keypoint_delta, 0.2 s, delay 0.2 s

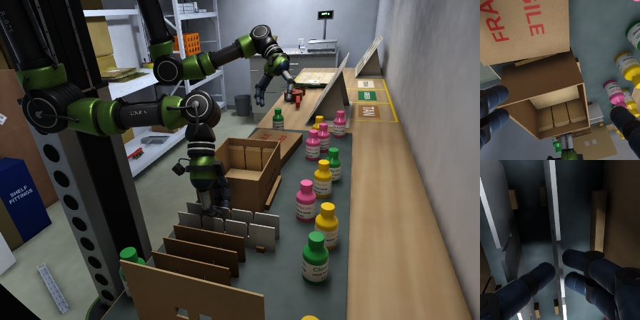R -79 417 578, 18 98 8, 31 -14 94, 7, tips 0 -13 145, 12 11 147, -12 11 146. L 93 266 953, -15 84 -52, 78 -23 -58, 91, tips 0 55 146, 12 -54 146, -12 -54 146. Base. Camera 496, -3 45 89, 100 7 0

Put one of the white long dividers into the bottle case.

R500500500502499506498501494t500502501i500496499m500495500 L500500500503499497496501503t500500500i500500500m500500500 B500500500
